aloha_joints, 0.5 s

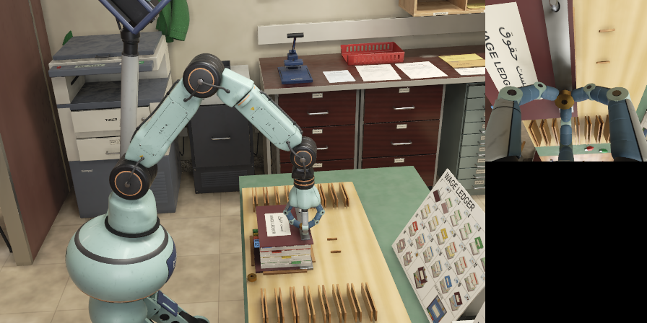R joints 7 23 105 2 42 26, 460 -61 119, 1 0 -100, 82 -57 0, 21, tips 0 -21 132, 14 9 132, -15 9 132. Torso joints 241. Base. Camera 296 -1515 1058, -1 90 -44, 100 -2 -5
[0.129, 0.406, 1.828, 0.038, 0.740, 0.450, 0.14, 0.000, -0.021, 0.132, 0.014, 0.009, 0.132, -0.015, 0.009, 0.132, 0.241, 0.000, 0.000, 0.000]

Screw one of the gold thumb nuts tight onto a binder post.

[0.128, 0.409, 1.827, 0.036, 0.737, 1.530, 0.04, 0.000, -0.014, 0.129, 0.005, 0.004, 0.127, -0.006, 0.003, 0.126, 0.241, 0.000, 0.000, 0.000]
